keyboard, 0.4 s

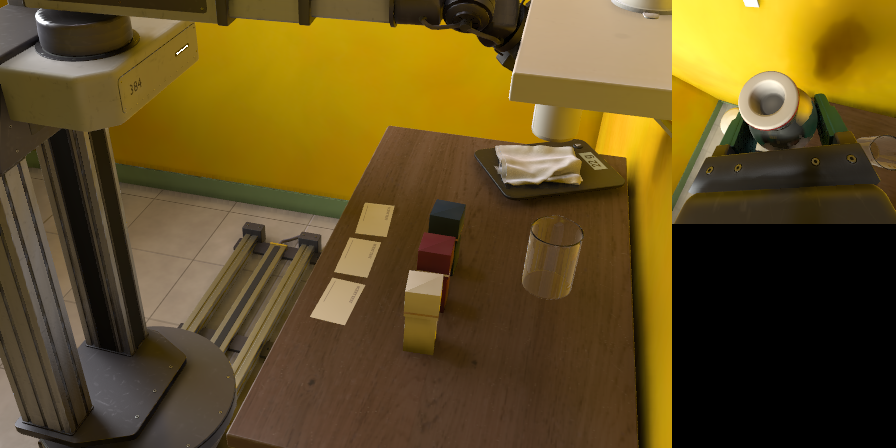R 336 427 1031, 84 53 11, 13 0 -99, 69. Base. Camera 680, 0 57 82, 100 0 0

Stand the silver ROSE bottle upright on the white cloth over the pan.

> d14 w74 e7 x10
